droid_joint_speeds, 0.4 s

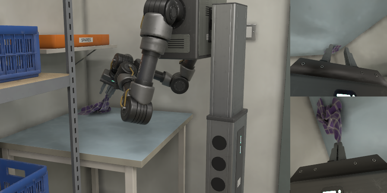R joints 21 2 -28 101 4 -87 -79, 595 -101 922, 55 8 -83, -81 -21 -55, 2. L joints 5 15 -36 133 1 -90 -19, 448 111 960, 63 -20 -75, 70 56 44, 36. Torso joints 835. Base. Camera -532 1389 1236, 50 -85 -18, -86 -51 -1

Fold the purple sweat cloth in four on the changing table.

[-0.08, -0.04, -0.01, 0.31, 0.26, -0.20, 0.39, 0.99, 0.00, 0.00, 0.00, 0.00, 0.00, 0.00, 0.00, 0.67, 0.000, 0.000, 0.000, 0.000]
